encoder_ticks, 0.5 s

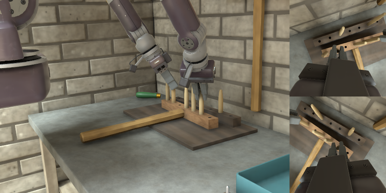R joints -9 58 9 80 -106 -16 80, 619 -40 108, 41 34 -85, 64 -77 0, 13. L joints 0 58 6 84 74 16 -100, 631 134 111, 45 -26 -86, -50 -87 0, 12. Torso joints 749. Base. Camera -1 -812 348, 46 85 -23, 87 -49 -5
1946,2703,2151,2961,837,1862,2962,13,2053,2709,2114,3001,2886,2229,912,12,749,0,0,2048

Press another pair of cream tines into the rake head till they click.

1946,2696,2155,2964,846,1860,2954,0,2053,2702,2119,3003,2896,2230,902,0,750,0,0,2048
